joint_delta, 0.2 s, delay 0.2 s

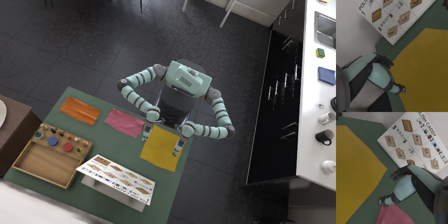R joints 118 62 -68 105 101 -103 103, 638 -104 880, 2 -1 -100, 100 0 2, 61, tips 13 2 104, 17 76 105, 3 76 105. L joints 119 62 -69 105 101 -103 103, 638 111 881, 2 0 -100, -100 -1 -2, 62, tips 13 -2 104, 18 -76 105, 3 -77 105. Torso joints 49. Base. Camera 1077 -47 2214, -45 1 -89, -35 92 19

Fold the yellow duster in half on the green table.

R496505502502499504496501t500500500i500500500m500500500 L503494498496501497503499t500499500i500500500m500500500 B499540500
